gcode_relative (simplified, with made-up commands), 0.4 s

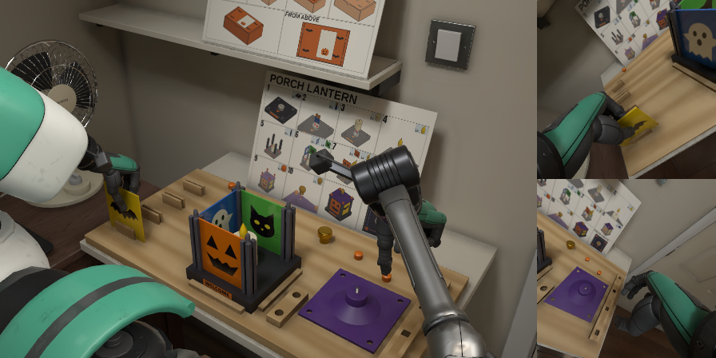R 493 -292 1046, 0 0 -100, 100 -6 0, 40, tips 15 19 124, 24 74 126, 7 74 125, -10 40 66, -21 40 59. L 456 283 935, 0 0 -100, -100 7 0, 0, tips 15 -39 125, 21 -54 127, 4 -54 125, -12 -55 122, -28 -58 109. Base. Camera -119 -508 1556, 69 51 -52, 59 -81 0

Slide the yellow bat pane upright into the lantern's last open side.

T1 G91 G1 X0.0 Y0.0 Z0.0 A0.0 B0.0 C0.0 S40.1
T2 G91 G1 X0.0 Y0.0 Z6.8 A0.0 B0.0 C0.0 S0.0
T2 M100 (thumb) 0.8 -6.8 -1.9
T2 M100 (index) 0.2 4.6 -1.2
T2 M100 (middle) -0.5 -2.6 -0.3
T2 M100 (ring) -0.1 5.0 -0.2
T2 M100 (little) -0.1 7.1 0.0
